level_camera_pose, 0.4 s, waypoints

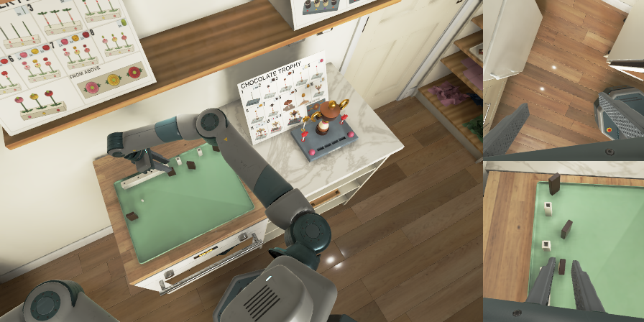R -326 1095 542, 40 91 14, 33 0 -94, 30. L -661 992 -235, 0 100 0, 52 0 85, 128. Base. Camera 2063, -1 89 46, 100 2 0
R419774385540591514533500406030 L335748191500600500552500585128 B500500500

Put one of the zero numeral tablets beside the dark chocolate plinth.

R419784386540591515537500407030
